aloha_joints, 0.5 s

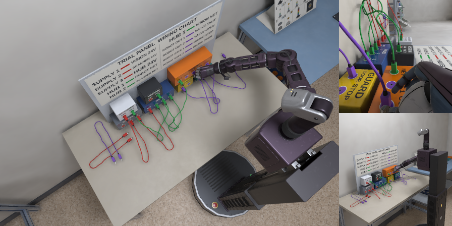R joints 69 43 -99 87 -16 6 37, 587 -67 160, 72 20 -67, -7 97 21, 14, tips 15 21 104, 13 59 105, 6 37 56, -8 36 49, -18 35 45. Torso joints 802. Base. Camera 80 473 1322, 32 -22 -92, -58 -81 -1
[1.209, 0.753, -1.735, 1.516, -0.282, 0.098, 0.649, 0.18, 0.015, 0.021, 0.104, 0.013, 0.059, 0.105, 0.006, 0.037, 0.056, -0.008, 0.036, 0.049, -0.018, 0.035, 0.045, 0.802, 0.000, 0.000, 0.000]

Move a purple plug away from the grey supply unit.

[1.394, 1.007, -1.923, 1.973, -0.260, -0.090, 0.670, 0.21, 0.013, 0.019, 0.105, 0.013, 0.059, 0.105, 0.005, 0.037, 0.061, -0.008, 0.035, 0.055, -0.017, 0.034, 0.049, 0.802, 0.000, 0.000, 0.000]
